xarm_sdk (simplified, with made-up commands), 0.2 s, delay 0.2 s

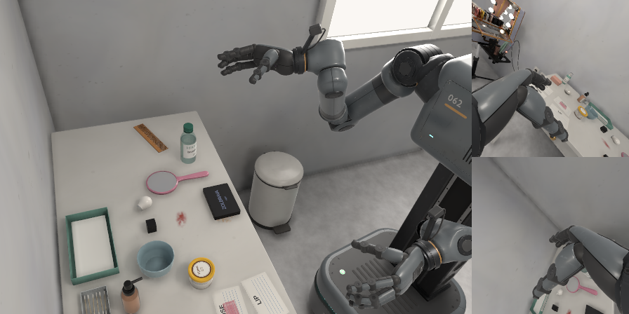R 518 -383 359, 97 13 -20, 12 -99 -9, 96, tips 17 -13 122, 29 106 124, 6 107 125, -18 107 121. L 480 75 135, 65 -69 -32, -73 -69 0, 96, tips 17 13 122, 29 -106 124, 6 -107 125, -18 -107 121. Camera 971 306 838, -42 -61 -68, -86 50 8
right.set_servo_cartesian([517.7, -382.7, 358.7, -155.0, -77.4, -17.7])
right.set_gripper_position(850)
right.move_thumb(16.8, -12.7, 121.9)
right.move_index(29.1, 105.9, 123.5)
right.move_middle(5.6, 107.0, 124.6)
right.move_ring(-18.0, 106.8, 121.1)
left.set_servo_cartesian([480.1, 74.6, 135.2, 179.7, -71.5, -46.2])
left.set_gripper_position(850)
left.move_thumb(16.9, 12.6, 122.0)
left.move_index(29.1, -105.9, 123.5)
left.move_middle(5.6, -106.9, 124.6)
left.move_ring(-18.0, -107.0, 121.0)

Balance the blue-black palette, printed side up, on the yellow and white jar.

right.set_servo_cartesian([517.5, -382.5, 332.2, -155.1, -77.4, -17.6])
left.set_servo_cartesian([480.2, 74.7, 108.5, 179.6, -71.5, -46.2])
